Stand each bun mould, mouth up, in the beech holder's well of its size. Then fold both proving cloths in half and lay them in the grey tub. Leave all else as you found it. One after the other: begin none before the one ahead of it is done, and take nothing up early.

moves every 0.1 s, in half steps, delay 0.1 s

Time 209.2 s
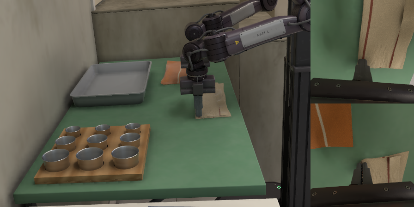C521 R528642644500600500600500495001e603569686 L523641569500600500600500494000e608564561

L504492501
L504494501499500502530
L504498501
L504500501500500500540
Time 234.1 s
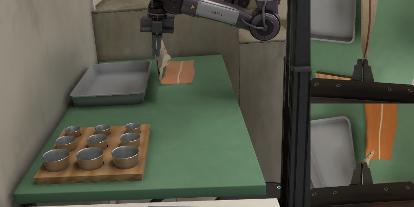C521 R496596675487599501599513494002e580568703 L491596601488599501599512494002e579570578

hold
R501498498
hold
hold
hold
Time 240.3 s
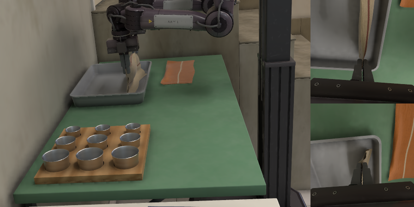C521 R466617696504600500600496494002e549569708 L462617621504600500600496494002e545570598

R482516501500500497500 L482516501501500496500
R484516501500500497500 L482518501500500497500
R484516501500500497500 L484516501500500497500
R484516501500500497500 L486516499500500497500
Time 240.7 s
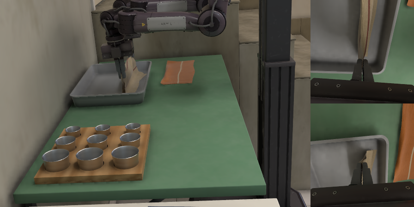C521 R462621696507600500600493494002e544569705 L457621622508600500600492494002e539568599

R484516501500500497500 L486516499500500497500
R484516501500500497500 L484516501500500497500
R484516501501500496500 L484516501500500497500
R484516501 L484516501500500497500
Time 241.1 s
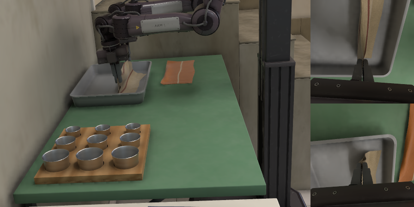C521 R458625696510599500599490494002e539567702 L454625622510599499599490494002e534567598

R486514499500500497500 L484516501501500496500
R487514500500500497500 L487516500501500496500
R487514500500500497500 L486514502500500497500
R487514500500500497500 L486514502500500497500
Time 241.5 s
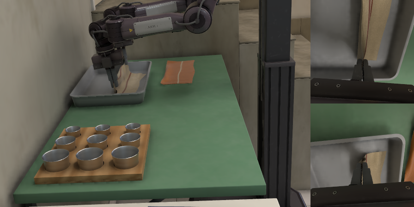C521 R454629697513599499599487494002e534565699 L450629622514599500599486494002e528565599

R486514502501500496500 L487512500500500497500
R487512500501500496500 L488512499500500497500
R488510499500500497500 L488512499500500497500
R490510500500500497500 L490512500500500497500
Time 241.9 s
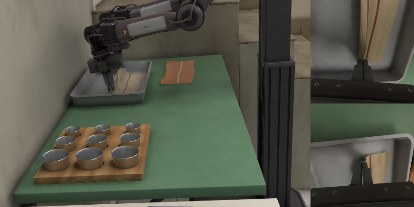C521 R450633697517599500598483495002e528562697 L446633622516599499598484494002e522562599

R490510503500500497500 L490510500500500497500
R490510503 L490508500500500497500
R493508500500500497500 L493508500500500497500
R493506500 L494508501
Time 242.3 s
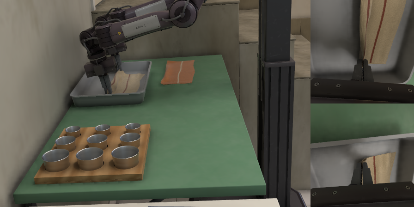C521 R448635697519598499598481495002e523559696 L443635622519598499598481494002e517559599

R493506500 L493506500501500498500
R496506499501500498500 L496506499
R497504500500500497500 L496504502500500497500
L500502500
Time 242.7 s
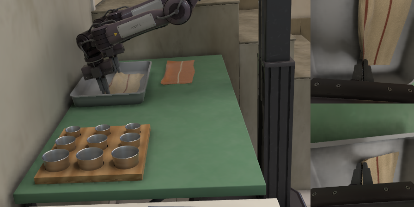C521 R446637697521598499598479495002e520557696 L442637622520598499598480494002e513556599

hold
R504498501
hold
hold
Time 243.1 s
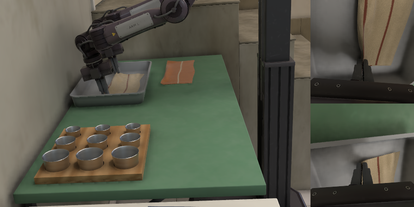C521 R446637697521598499598479495002e519557696 L441638622521598499598479494002e512556599

hold
R502498501 L502498501
R502498504
L503496502
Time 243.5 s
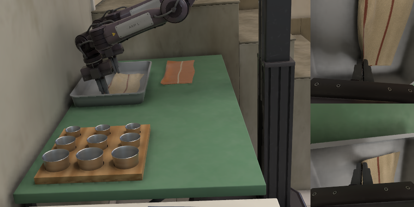C521 R445638697521598499598479495002e519557696 L441638623521598499598479494002e512556600

hold
hold
hold
R500496500500500503506 L498498499500500503506
R496496499500500503511 L496498499501500506511
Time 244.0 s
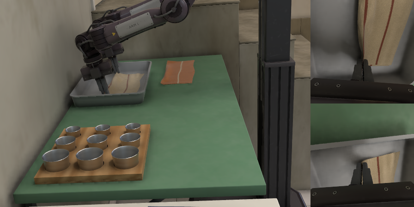C521 R445637697520598499598480495002e520557696 L441638623520598499598479494002e512556600

R494498501500500503500 L496496499
R494498501502500504516 L496496499500500503514
R493496500501500506500 L493496500499500504500
R493496500 L494498501499500504500
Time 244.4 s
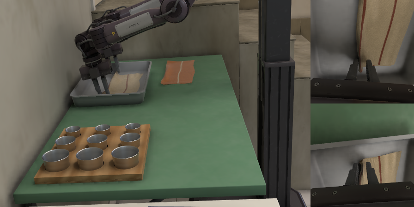C521 R443637697517598499598483494018e519557696 L439637623517598499598483494019e512556599

R494496501500500503500 L494498501500500503500
R494496501500500503500 L493496500502500504500
R494498501499500504500 L493496500
R494496501501500506500 L496496499499500504500
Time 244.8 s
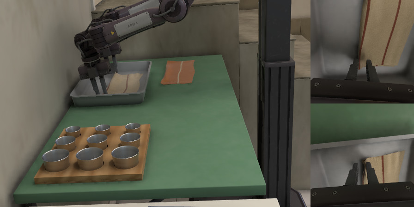C521 R441637698515599499599485495018e518556695 L437637623515599500599485494019e511555599

R496492499501500506500 L496492499501500506500
R496488499501500506500 L496488499501500506500
R500482500501500506500 L500482500500500507500
R504476501500500507500 L506476499500500507500
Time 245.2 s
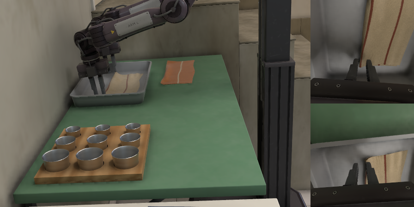C521 R440636698511599500599489494018e519557695 L435635623511599500599489494019e512556599

R512470501500500507500 L511472498500500507500
R517466501501500508500 L516466499501500508500
R521464499501500508500 L523464500501500508500
R526464499500500510500 L526464499501500508500
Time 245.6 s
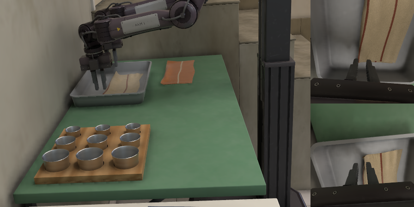C521 R442629698505600500600495494018e526561696 L438629623505600500600495494019e519561597

R528466499500500510500 L528466499500500510500
R531468499501500508500 L531466499500500510500
R531470499502500507500 L531470499501500508500
R530474497501500506500 L530476497501500506500
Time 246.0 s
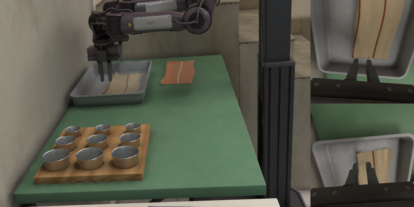C521 R449621697497600501600503494018e538567701 L445621623497600500600503494019e532567596

R522482497499500504500 L522482497500500503500
R516490499 L516488499500500503500
R508494499
R503498500500500500500 L503498500
